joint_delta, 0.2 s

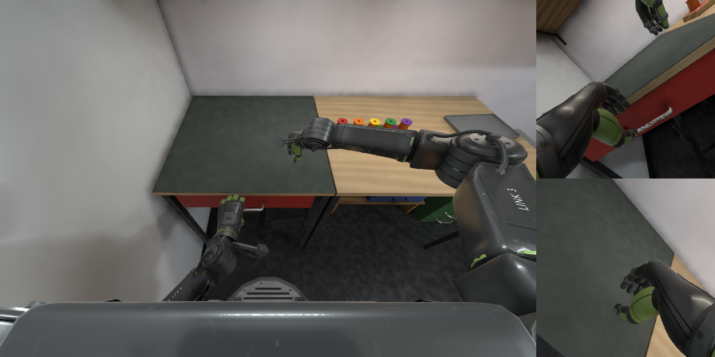R joints 79 32 -97 91 -132 54 -120, 571 -96 894, 0 0 -100, 97 24 0, 29, tips 15 25 124, 21 69 125, 4 69 125, -13 70 122, -28 72 109. L joints -15 19 -38 120 -47 -49 58, 385 95 816, 51 -2 -86, -86 3 -51, 39, tips 15 -20 124, 21 -74 126, 4 -74 125, -13 -75 122, -27 -77 109. Torso joints 457. Base. Head 0 54. Camera 95 -1 1416, 58 0 -81, 0 -100 0

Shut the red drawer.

R500500500500500500500501t500500500i500499500m500499500l500500500 L516527501552581458443506t500504500i500497500m500496500r500497500l500497500
